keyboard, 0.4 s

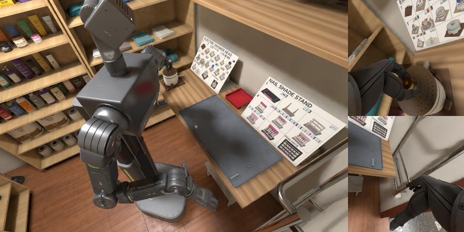R 39 786 205, 0 100 0, 96 0 -27, 81, tips 13 -10 103, 18 89 104, 3 90 105, -11 90 102, -24 88 86. L -125 779 1178, -1 100 -2, -39 -2 -92, 30, tips 13 -18 105, 21 -61 106, 5 -60 105, -8 -34 50, -18 -33 46. Base. Camera 925, -8 75 65, 99 11 0

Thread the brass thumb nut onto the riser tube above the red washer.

R> d1 L> d1 q24 x19 thumb -1 -6 0 index -1 6 0 middle 1 -1 1 ring 0 1 6 little 1 0 3
